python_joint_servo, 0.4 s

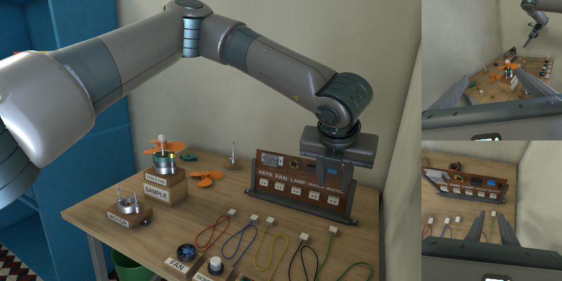R joints 112 16 101 112 -69 -76 70, 435 -727 173, 50 -23 -83, -42 -91 -1, 36. L joints 47 34 -25 113 -85 60 -25, 619 52 310, 25 -95 -20, -97 -25 -3, 128. Torso joints 678. Base. Camera -120 -515 463, 94 13 -33, 13 -99 -1
right.servo_j([1.947, 0.283, 1.767, 1.959, -1.211, -1.324, 1.220])
right.gripper.move(0.036)
left.servo_j([0.815, 0.587, -0.433, 1.968, -1.486, 1.053, -0.437])
left.gripper.move(0.128)
torso.move(0.678)
base.move(0.000, 0.000, 0.000)

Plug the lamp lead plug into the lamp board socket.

right.servo_j([1.826, 0.373, 1.901, 1.910, -1.068, -1.296, 1.129])
left.servo_j([0.814, 0.587, -0.433, 1.968, -1.485, 1.052, -0.438])
